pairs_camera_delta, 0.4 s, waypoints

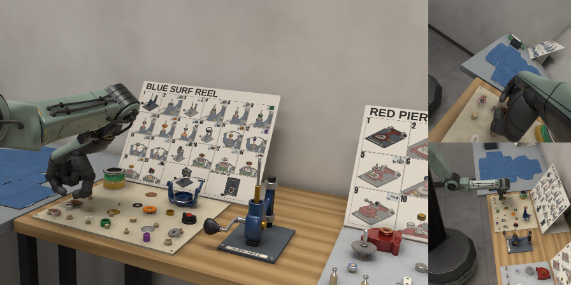R -332 127 1087, -5 97 22, -89 -15 44, 9, tips 22 36 129, 24 76 130, 8 52 89, -13 48 80. Base. Camera 440, 5 -97 -25

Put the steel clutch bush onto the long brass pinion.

position x=-4 y=+4 z=+2 rotation rx=+0.4 ry=-0.5 rz=+0.2 thumb thumb_x=+0 thumb_y=+0 thumb_z=+0 index index_x=+0 index_y=+0 index_z=+0 middle middle_x=+0 middle_y=+0 middle_z=-1 ring ring_x=+0 ring_y=+0 ring_z=-1 | base forward=+0 left=+0 turn_left=+0.0
